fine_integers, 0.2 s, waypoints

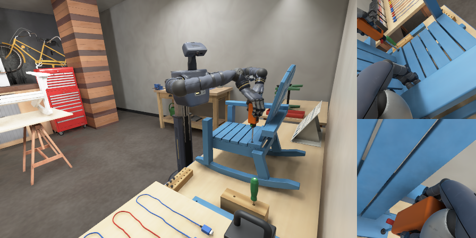R 646 -152 389, -2 -1 -100, 100 -10 -2, 37, tips 18 20 124, 20 71 125, 4 72 125, -13 66 123, -28 67 109. L 485 161 362, 1 0 -100, -22 98 0, 52, tips 14 -13 124, 24 -80 126, 6 -80 126, -10 -43 56, -22 -42 51. Base. Camera 1070 -1007 664, -74 60 -30, 65 76 -7
64605,-15169,38923,-23185,-21067,293,3700,1828,1950,12440,1978,7066,12538,423,7234,12514,-1333,6612,12275,-2751,6690,10925,48527,16144,36200,-3433,31120,2,5182,1413,-1335,12432,2381,-8007,12569,634,-8027,12555,-999,-4263,5595,-2197,-4187,5073,0,0,0

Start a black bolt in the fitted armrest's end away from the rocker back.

64581,-15170,39042,-23352,-20922,233,2127,1894,5061,11532,2032,5491,12148,406,5832,12031,-1373,6551,12264,-2743,6676,10922,48440,16172,36175,-3447,31117,-11,3682,1513,-1883,12381,2364,-7745,12558,627,-7667,12455,-999,-4213,5845,-2147,-4137,5222,0,1,1
